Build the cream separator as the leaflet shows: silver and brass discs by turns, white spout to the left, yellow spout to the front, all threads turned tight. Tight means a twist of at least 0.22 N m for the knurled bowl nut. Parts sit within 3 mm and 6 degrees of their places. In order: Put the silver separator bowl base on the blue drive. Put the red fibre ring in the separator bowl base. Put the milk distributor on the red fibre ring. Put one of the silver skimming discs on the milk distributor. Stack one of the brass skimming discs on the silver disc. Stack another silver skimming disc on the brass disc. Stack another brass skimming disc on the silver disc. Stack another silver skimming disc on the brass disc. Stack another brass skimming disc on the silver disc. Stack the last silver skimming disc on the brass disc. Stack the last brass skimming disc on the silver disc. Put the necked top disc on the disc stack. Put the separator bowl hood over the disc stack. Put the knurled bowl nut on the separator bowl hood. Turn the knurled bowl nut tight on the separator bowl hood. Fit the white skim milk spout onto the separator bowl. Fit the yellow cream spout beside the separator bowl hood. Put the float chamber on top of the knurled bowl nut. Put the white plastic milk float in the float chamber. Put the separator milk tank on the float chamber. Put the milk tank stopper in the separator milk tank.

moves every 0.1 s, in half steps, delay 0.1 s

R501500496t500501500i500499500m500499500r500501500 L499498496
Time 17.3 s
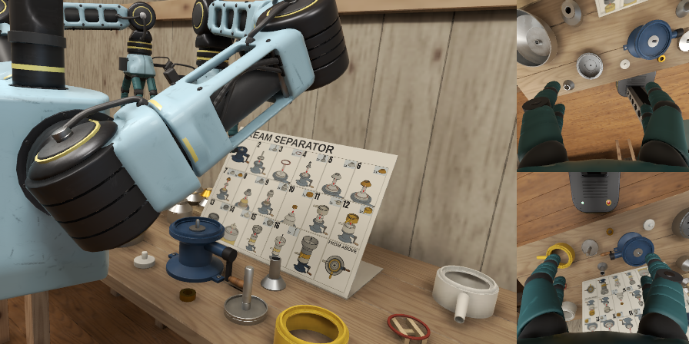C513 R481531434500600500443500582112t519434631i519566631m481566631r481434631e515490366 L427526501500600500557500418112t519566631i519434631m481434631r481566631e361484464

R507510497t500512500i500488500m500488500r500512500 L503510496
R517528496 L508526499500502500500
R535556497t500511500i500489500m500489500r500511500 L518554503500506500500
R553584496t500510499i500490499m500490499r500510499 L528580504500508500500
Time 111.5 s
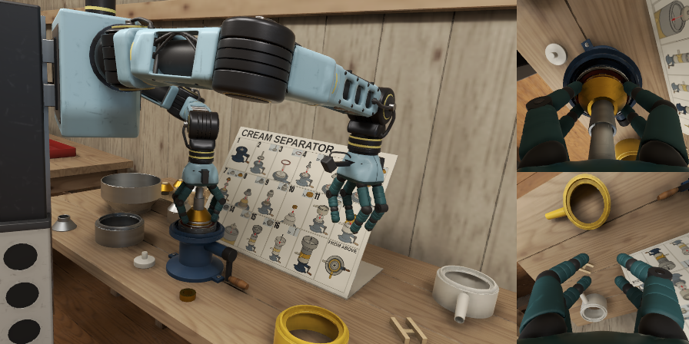C513 R554563425500600501451499587037t519474632i519527631m481526631r481475631e500496372 L473585474500600499592500539053t519534631i519465631m481465631r481535631e449524547

L498498502t500501500i500499500m500501500r500499500
Lt500502500i500498500m500498500r500502500
L498494502t500504500i500496500m500496500r500504500
L498478500t500506500i500495500m500495500r500506500
L498458500t500506500i500495500m500495500r500506500
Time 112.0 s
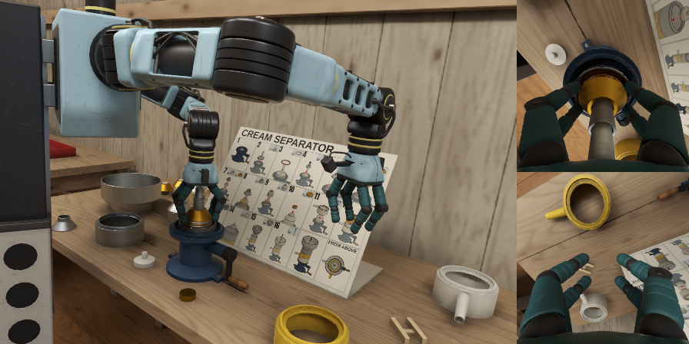C513 R554563426500600500451499587037t519474632i519527631m481526631r481475631e500496372 L473584475500600499592500539059t519537631i519462631m481462631r481538631e449524547

L496430499t500503500i500497500m500497500r500503500
L496408499i500499500m500499500
L496394501
L495390509
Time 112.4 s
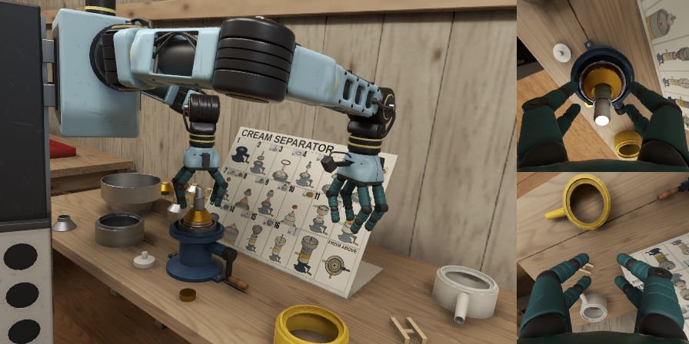C513 R554563426500600501451499587037t519474632i519527631m481526631r481475631e500496372 L473573474501600499592500539067t519542631i519459631m481458631r481541631e450520548

L481408546500496502500
L465434586502490502500
L452466624502486502500
L443488645502484500500
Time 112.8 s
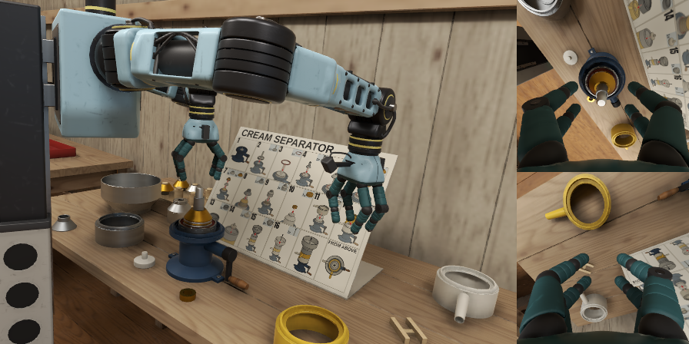C513 R554563425500600501451499587037t519474632i519527631m481526631r481475631e500496372 L471560480500600499591500541067t519542631i519459631m481458631r481541631e449514554

L439506655502484500500
L437516657502484502500
L437522655502484502500
L437526655502484502500
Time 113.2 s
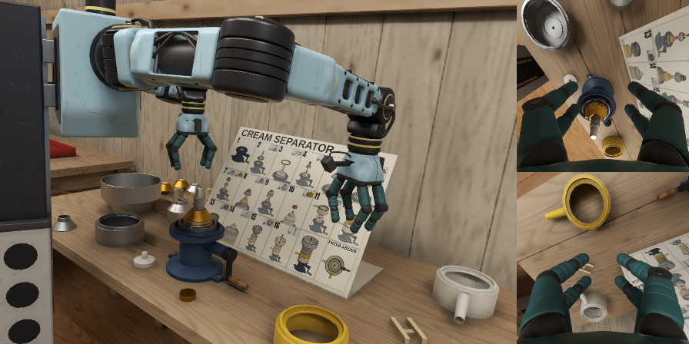C513 R554563426500600501451499587037t519474632i519527631m481526631r481475631e500496372 L461560507501600499587500550067t519542631i519459631m481458631r481541631e432514574

L439528657502484502500
L443532657502484502500
L449534658502484502500
L457536659502484500500
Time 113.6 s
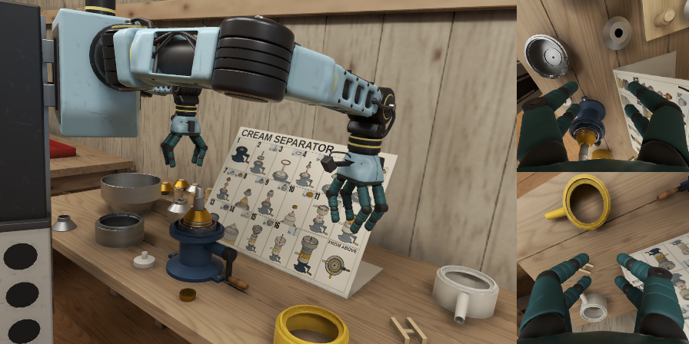C513 R554563426500600501451499587037t519474632i519527631m481526631r481475631e500496372 L452564532500600498582501557067t519542631i519459631m481458631r481541631e403511587

L467538661502484500500
L478540663502482500500
L499544662504482501500
L520550656504484501500
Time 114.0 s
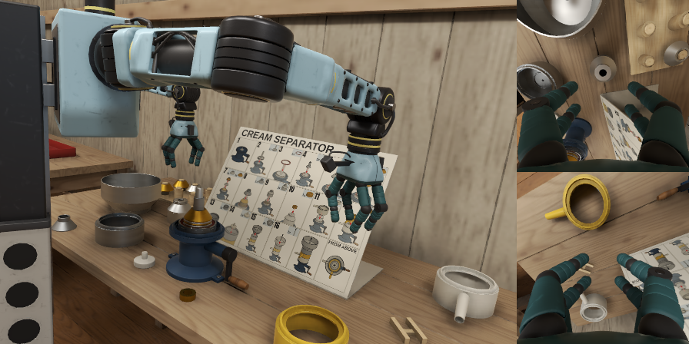C513 R554563426500600501451499587037t519474632i519527631m481526631r481475631e500496372 L447571558500600498576501564067t519542631i519459631m481458631r481541631e379506588

L550554643502484500500
L576556628502484500500
L603558610502484498500e598534506
L618562594504484499500
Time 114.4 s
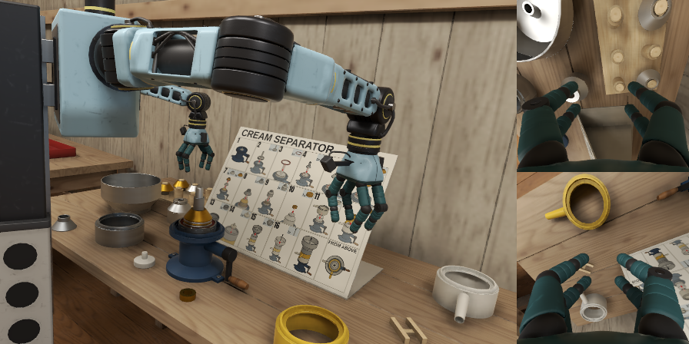C513 R554563426500600500451500587037t519474632i519527631m481526631r481475631e500496372 L454578578499600498571502570067t519542631i519459631m481458631r481541631e380507588

L620568580504484499500
L612572567504484499500
L586572549504486499500
L560568533505490497500
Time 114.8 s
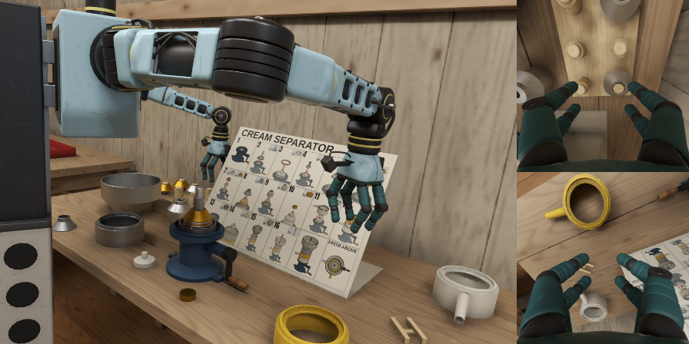C513 R554563426500600500451500587037t519474632i519527631m481526631r481475631e500496372 L474591594499600498564502577067t519542631i519459631m481458631r481541631e399514587

L534550517
L515530506503496496500
L504514501
hold
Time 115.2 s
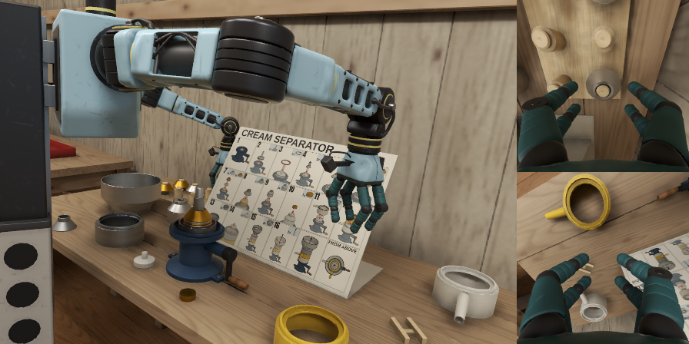C513 R554563426500600500451500587037t519474632i519527631m481526631r481475631e499496372 L480598597500600499561501579067t519542631i519459631m481458631r481541631e409518584

hold
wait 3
L500500498
hold
hold
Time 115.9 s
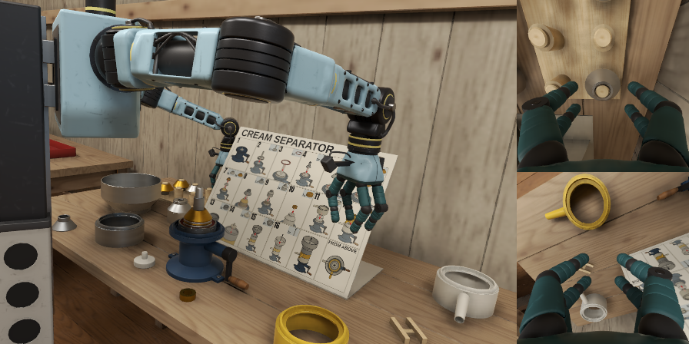C513 R554563426500600500451499587037t519474632i519527631m481526631r481475631e500496372 L481599597500600500561500580067t519542631i519459631m481458631r481541631e409519584

hold
hold
L498518498
L498538498
L498558500
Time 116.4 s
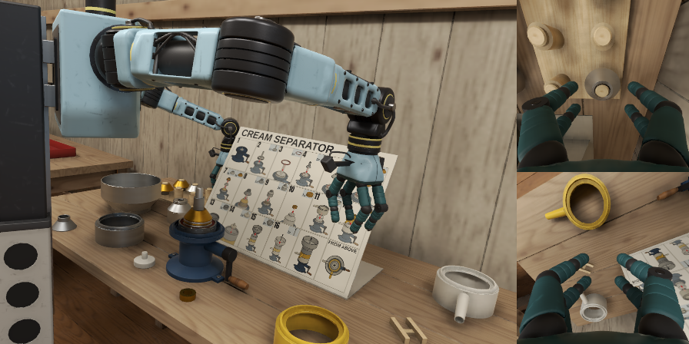C513 R554563426500600500451499587037t519474632i519527631m481526631r481475631e500496372 L481600597500600500561500580067t519542631i519459631m481458631r481541631e409519584

L498564500
L496550499502500500500
L496530497
L498514500
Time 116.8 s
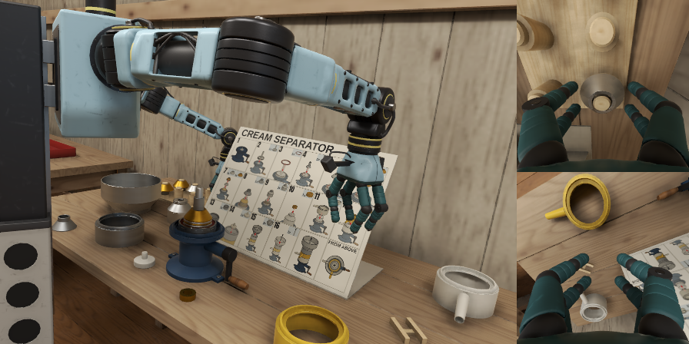C513 R554563426500600500451500587037t519474632i519527631m481526631r481475631e500496372 L481608597500600499561501580067t519542631i519459631m481458631r481541631e412523581

hold
hold
hold
hold
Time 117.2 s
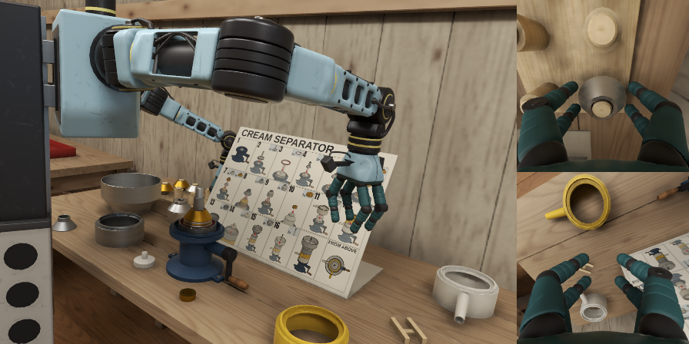C513 R554563426500600500451499587037t519474632i519527631m481526631r481475631e500496372 L481611597500600500561500579067t519542631i519459631m481458631r481541631e413524581

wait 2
L498498500500498500500t500489500i500511500m500511500r500489500
Lt500496500i500505500m500505500r500495500
Lt500496500i500504500
Lt500498500i500502500m500502500r500498500
Lt500493500i500509499m500509499r500491499
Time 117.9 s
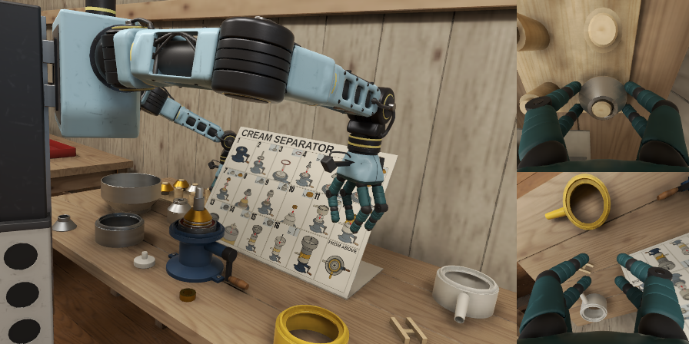C513 R554563426500600500451499587037t519474632i519527631m481526631r481475631e500496372 L481611597500600500560500580056t519536631i519463631m481463632r481537631e413524581

Lt500489499i500516498m500516498r500484498
Lt500488498i500518497m500519497r500482497
L496496499
L496480499
L496460499500502500500
L496442497
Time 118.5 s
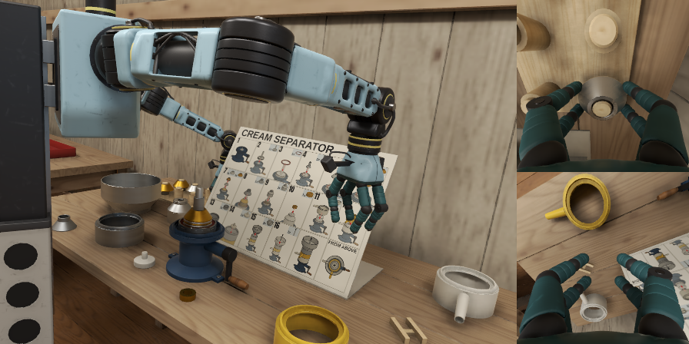C513 R554563426500600500451499587037t519474632i519527631m481526631r481475631e500496372 L481610597500600500560500580053t519534631i519465631m481464631r481535631e413524581

L491428495500504500500
L467418479500506500500
L438410465500510500500
L407412446498514500500
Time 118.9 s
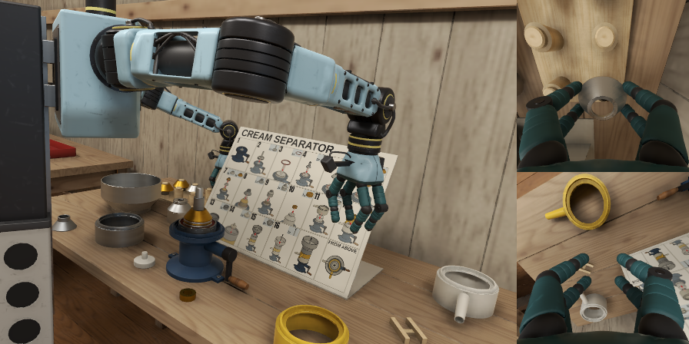C513 R554563426500600500451499587037t519474632i519527631m481526631r481475631e500496372 L479600596500600501562500579053t519534631i519465631m481464631r481535631e408519584

L385416431498516500500
L373424417498516502500
L374430405498516502500
L391434385497516504500
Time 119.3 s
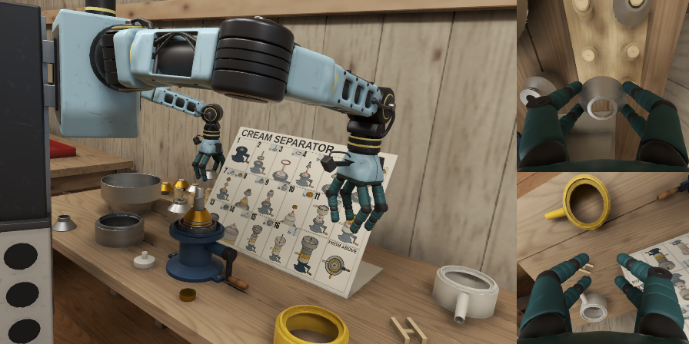C513 R554563426500600500451499587037t519474632i519527631m481526631r481475631e500496372 L463586587501600501568498574053t519534631i519465631m481464631r481535631e388511589

L414438368497518504500
L445442351497518504500
L470446342497518504500e525500506
L494450335496516501500e570512508
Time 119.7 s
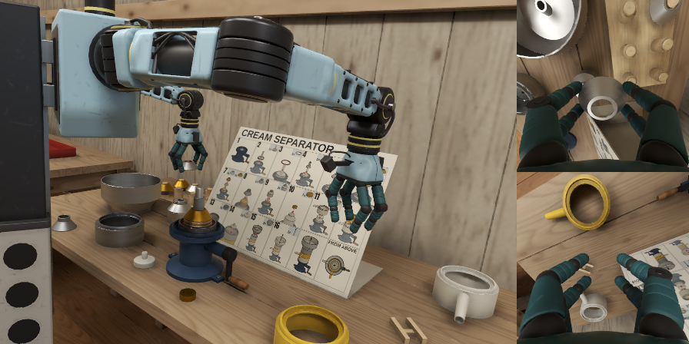C513 R553563426500600500451499587037t519474632i519527631m481526631r481475631e500496372 L449575567501600502574498567053t519534631i519465631m481464631r481535631e376506588

L512454334496516501500
L526458334498518502500
L538460334498518502500
L546462335498518502500
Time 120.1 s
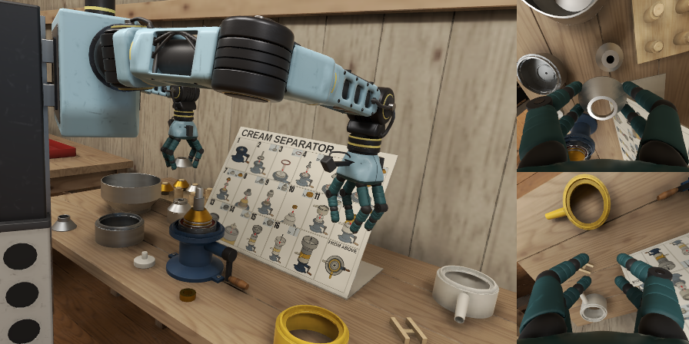C513 R554563426500600500451500587037t519474632i519527631m481526631r481475631e500496372 L450568540500600501580499560053t519534631i519465631m481464631r481535631e391509589

L552464336498516500500
L554468338498516500500
L554472336498518500500
L554476336498518500500
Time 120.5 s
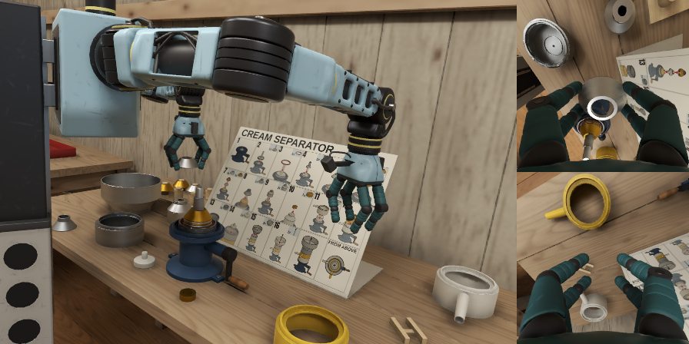C513 R554563426500600500451500587037t519474632i519527631m481526631r481475631e500496372 L457563517500600501585500553053t519534631i519465631m481464631r481535631e422515580

L554480338498518498500
L553494344498516498500
L549510358498514498500
L533540396498512498500
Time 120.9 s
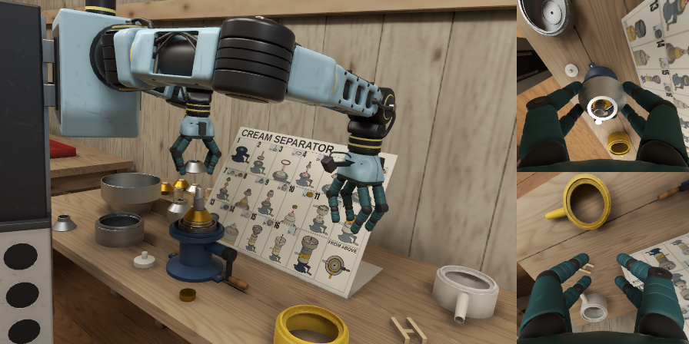C513 R554563425500600500451500587037t519474632i519527631m481526631r481475631e500496372 L468559488499600501590500543053t519534631i519465631m481464631r481535631e445516559

L519564438
L508578475
L501578494
L498558500
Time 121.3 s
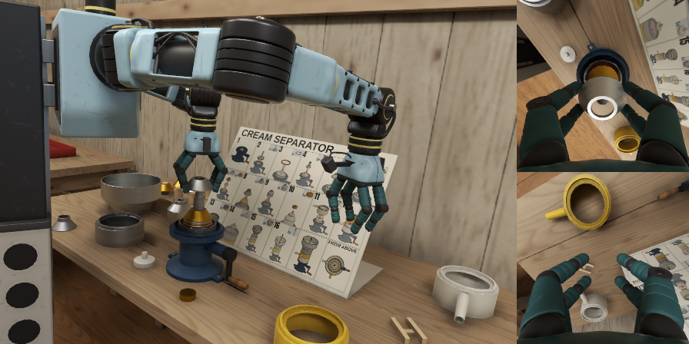C513 R554563425500600501451499587037t519474632i519527631m481526631r481475631e500496372 L473567474499600501592500539053t519534631i519465631m481464631r481535631e451518547

L498536500
hold
hold
hold
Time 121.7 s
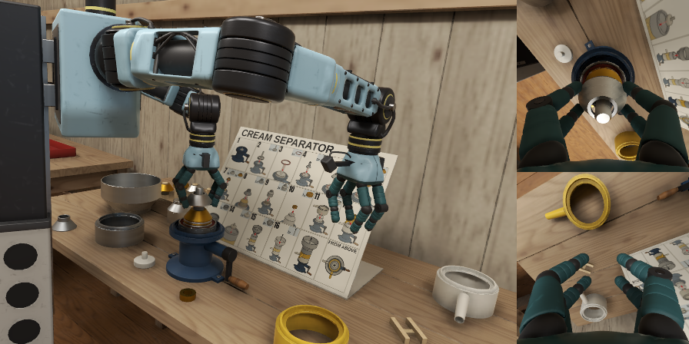C513 R554563426500600500451499587037t519474632i519527631m481526631r481475631e500496372 L473575474500600500592500538053t519534631i519465631m481464631r481535631e450521547

hold
hold
L498500502
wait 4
L496498501
hold
hold
L498500502
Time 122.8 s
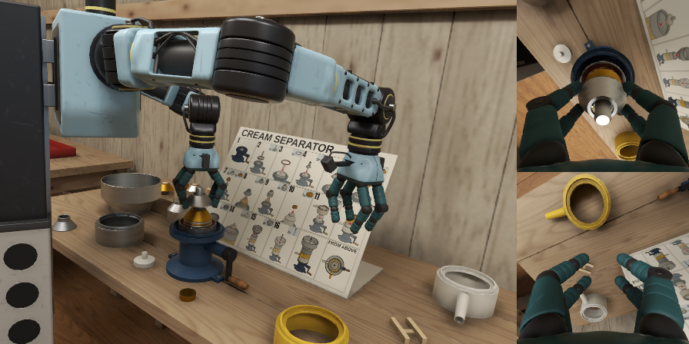C513 R554563426500600500451499587037t519474632i519527631m481526631r481475631e500496372 L473575474500600500592500539053t519534631i519465631m481464631r481535631e450521547

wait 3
L498502500
L498506500
L498512500
hold
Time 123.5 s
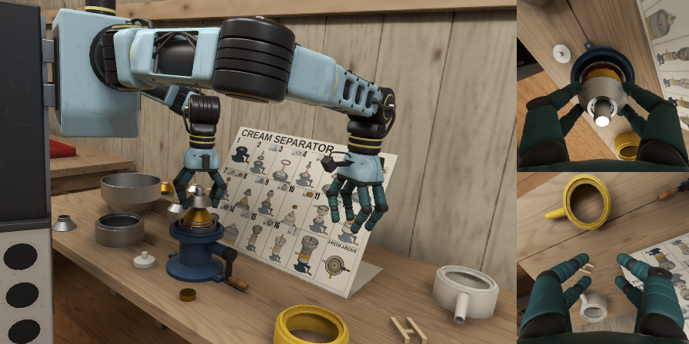C513 R554563426500600500451499587037t519474632i519527631m481526631r481475631e500496372 L473576474500600500592500539053t519534631i519465631m481464631r481535631e450522547

hold
hold
hold
L498510502
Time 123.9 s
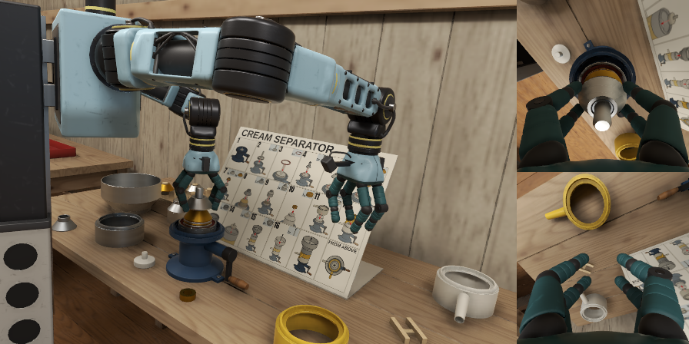C513 R554563426500600500451499587037t519474632i519527631m481526631r481475631e500496372 L473577474500600500592500539053t519534631i519465631m481464631r481535631e450522547

L498522502
L498532502i501518497m501518497r501484497
L498534502
L496526501
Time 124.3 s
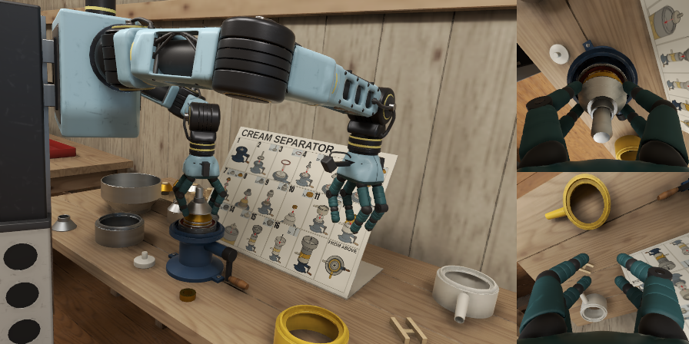C513 R554563426500600500451499587037t519474632i519527631m481526631r481475631e500496372 L473581474500600500592500539053t519534631i519465631m481464631r481535631e449523547

L496518501t499490498i501517496m501518496r501484497
Li501517496m501518496r501484497
Li501517497m501517497r501484497
hold
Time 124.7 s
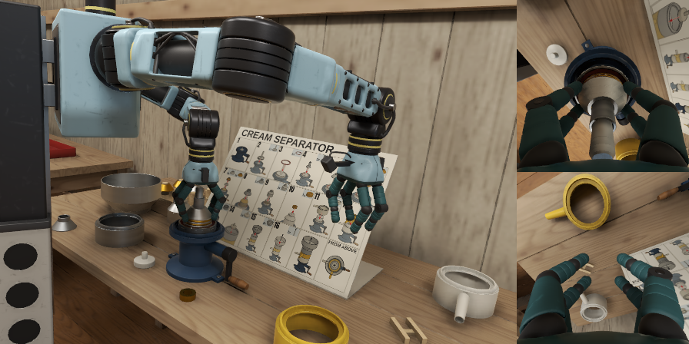C513 R554563426500600500451499587037t519474632i519527631m481526631r481475631e500496372 L473584474500600500592500539053t519534631i519465631m481465631r481535631e449525547

hold
Lt500495500i501508499m501509499r501492499
L498498500t500501500i500500499m500501500r500501500
Lt500502500i500498500m500498500r500502500
L498494500t500504500i500496500m500496500r500504500
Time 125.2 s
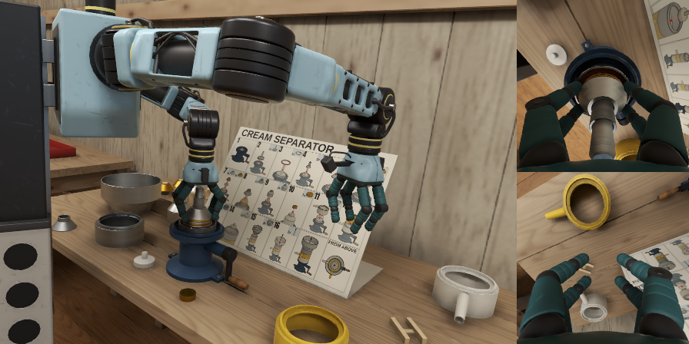C513 R554563426500600500451499587037t519474632i519527631m481526631r481475631e500496372 L473584474500600500592500539055t519535631i519464630m481464631r481536631e449525547

L498478502t500506500i500495500m500494500r500505500
L498454502i500494500m500494500r500505500
L498426502i500497500m500497500r500503500
L498404502t500501500r500501500
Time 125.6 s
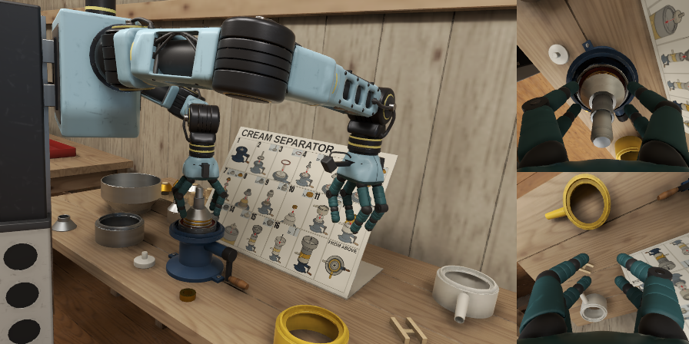C513 R554563426500600500451499587037t519474632i519527631m481526631r481475631e500496372 L473579474500600500592500539066t519541631i519459631m481458631r481541631e449523547

L495392507m500501500
L489394521500498500500
L475420561500494500500
L458454605500488500500
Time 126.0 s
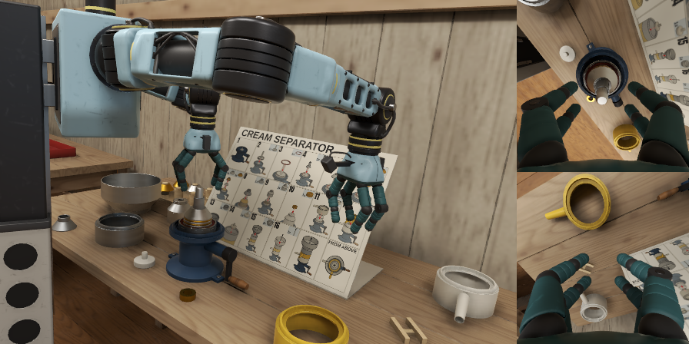C513 R554563425500600501451499587037t519474632i519527631m481526631r481475631e500496372 L473565475500600500592500539067t519542631i519459631m481458631r481541631e451517549

L447484640500486502500
L439504657500484502500
L436516661502484502500
L436522661502484502500
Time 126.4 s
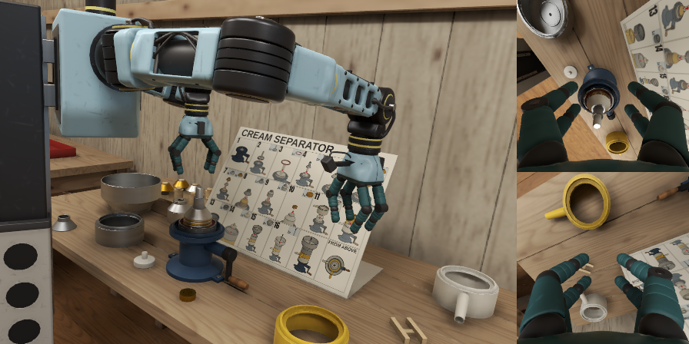C513 R554563426500600501451499587037t519474632i519527631m481526631r481475631e500496372 L465560498501600499589500546067t519542631i519459631m481459631r481541631e440515566

L437524659502484502500
L437528659502484502500
L436530661502484502500
L436532661502484502500
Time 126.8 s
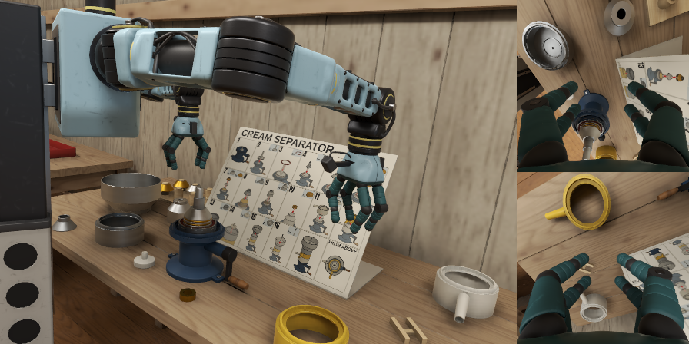C513 R554563426500600501451499587037t519474632i519527631m481526631r481475631e500496372 L455564523501600499584500554067t519542631i519459631m481459631r481541631e413514584

L436532661502484500500
L436534661504484501500
L436534661504484501500
L439536659504484501500
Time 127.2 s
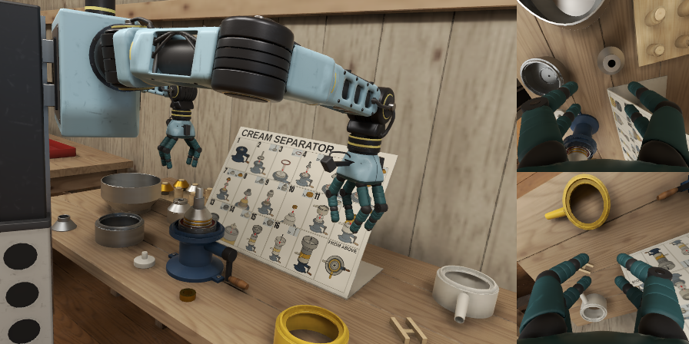C513 R554563426500600501451499587037t519474632i519527631m481526631r481475631e500496372 L445569549500600499579500561067t519542631i519459631m481459631r481541631e383507589

L439538659502484500500
L439540657502484500500
L439542657502484500500
L439546655502484500500
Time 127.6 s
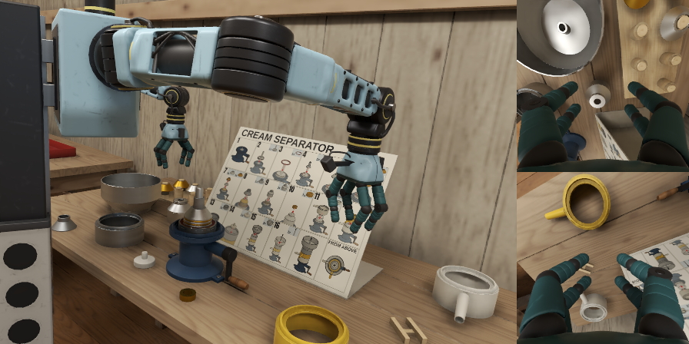C513 R554563426500600501451499587037t519474632i519527631m481526631r481475631e500496372 L436576575500600499573501568067t519542631i519459631m481459631r481541631e364500584

L439552655502484500500
L442558651502484500500
L445564644502484500500
L449572630504484499500
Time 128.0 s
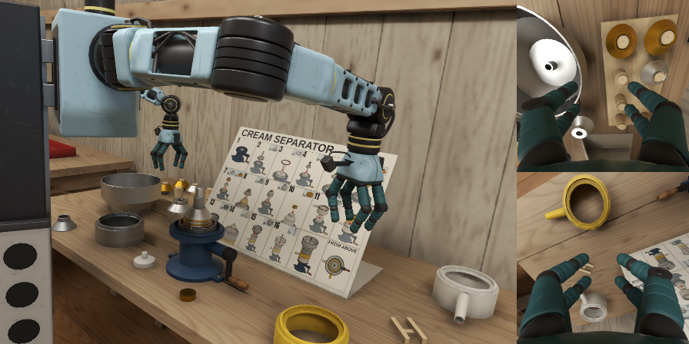C513 R554563426500600500451499587037t519474632i519527631m481526631r481475631e500496372 L426585600500600498567501574067t519542631i519459631m481459631r481541631e359497582

L461574599504486499500
L472570569504490501500
L485550536
L494532515502496500500
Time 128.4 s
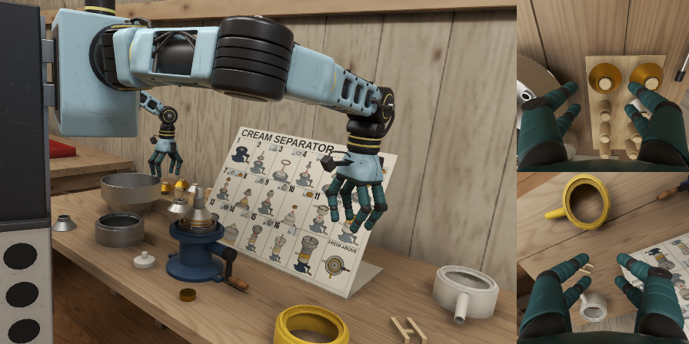C513 R554563426500600500451500587037t519474632i519527631m481526631r481475631e500496372 L420596616500600499562501579067t519542631i519459631m481459631r481541631e363501584

hold
hold
hold
hold
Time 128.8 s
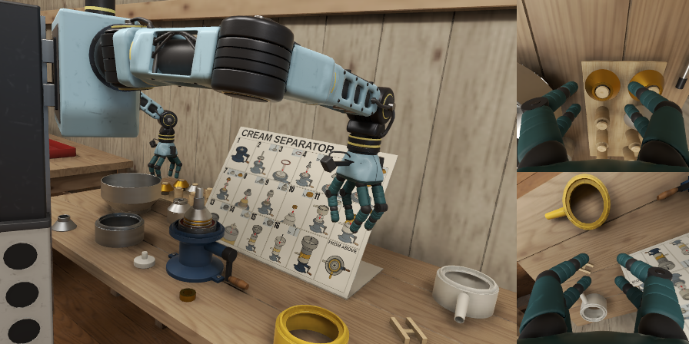C513 R554563426500600500451500587037t519474632i519527631m481526631r481475631e500496372 L420599617500600499560500580067t519542631i519459631m481459631r481541631e364502584

hold
hold
L500498498
L501498496
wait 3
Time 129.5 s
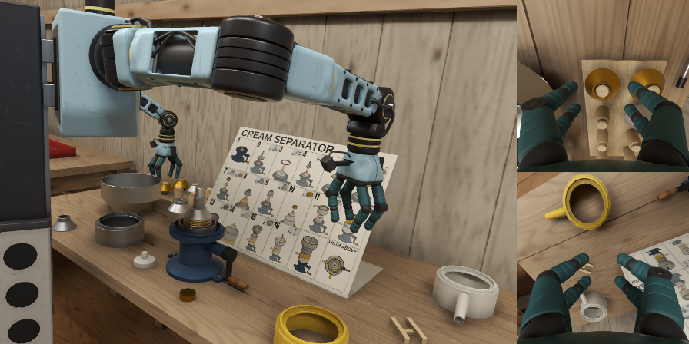C513 R554563426500600500451500587037t519474632i519527631m481526631r481475631e500496372 L420599617500600500561500580067t519542631i519459631m481459631r481541631e364502584

L500518498
L500540498
L500558498
L500564498
L498550498
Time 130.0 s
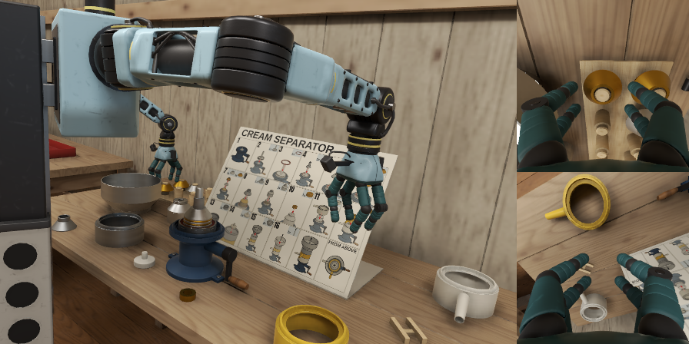C513 R554563426500600500451500587037t519474632i519527631m481526631r481475631e500496372 L420604617500600499561501580067t519542631i519459631m481459631r481541631e367505585

L498532498
hold
hold
hold
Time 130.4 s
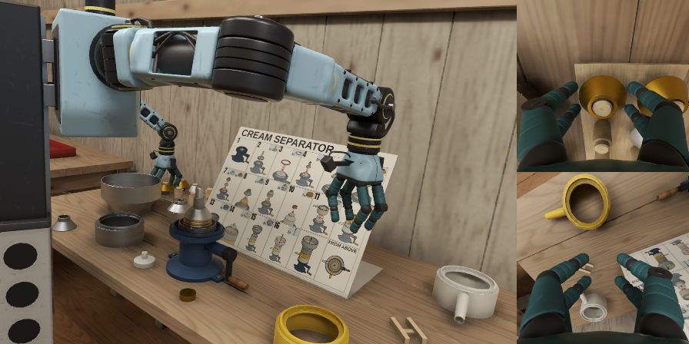C513 R554563426500600500451500587037t519474632i519527631m481526631r481475631e500496372 L420611616500600499561501580067t519542631i519459631m481459631r481541631e369508586

hold
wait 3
Lt500489501i500511501m500511500r500489500
L498498500502498500500t500496500i500506500m500505500r500495500
Lt500496500
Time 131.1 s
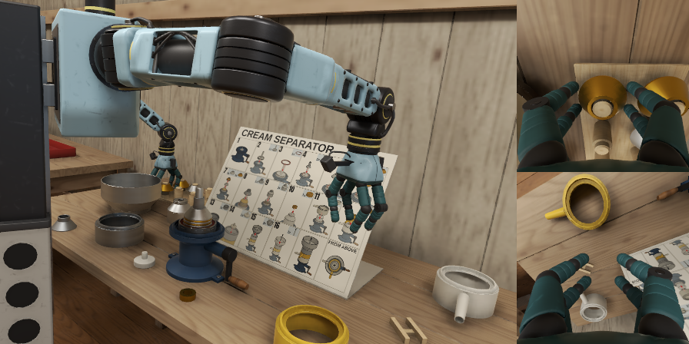C513 R554563426500600500451500587037t519474632i519527631m481526631r481475631e500496372 L420611617500600500560500580059t519537631i519462631m481463631r481537631e369508586

Lt500498500i500502500m500502500r500498500
Lt500493499i500509499m500509499r500490499
Lt500489498i500516498m500516497r500484497
Lt499488498i500518497m500518497r500482497
L500496498m500518497
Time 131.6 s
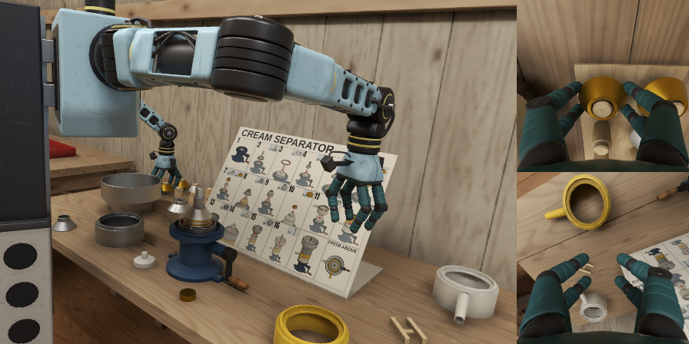C513 R554563426500600500451500587037t519474632i519527631m481526631r481475631e500496372 L420611617500600500560500580054t519535631i519464631m481464631r481535631e369508586

L500480498
L498462498500502500500
L498444498500504500500
L499432492
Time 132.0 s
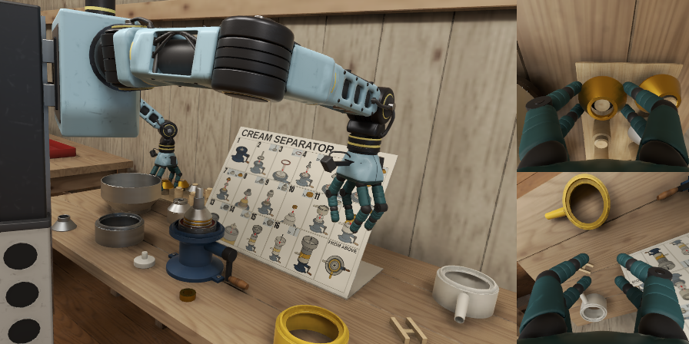C513 R554563426500600500451500587037t519474632i519527631m481526631r481475631e500496372 L420607617500600500560500580053t519534631i519465631m481465631r481534631e368506585

L508416475498506500500
L517404450498510500500
L528404415498512500500
L541412387500514500500
